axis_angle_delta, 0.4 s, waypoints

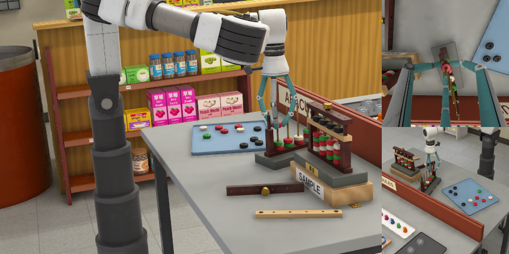R 479 -148 970, 0 -1 -100, 44 90 -1, 22, tips 0 -15 199, 15 10 199, -15 10 199. Base. Camera -76 -1769 1468, 18 95 -28, 98 -20 -8

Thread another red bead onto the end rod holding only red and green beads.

position: 0.0 0.0 -3.9; rotation: 0.20 -0.97 0.14 0.3; gripper: 0.7; thumb: 0.0 1.1 -0.4; index: -1.9 -0.9 -0.7; middle: 1.8 -0.8 -0.6
base: 0.0 0.0 0.0
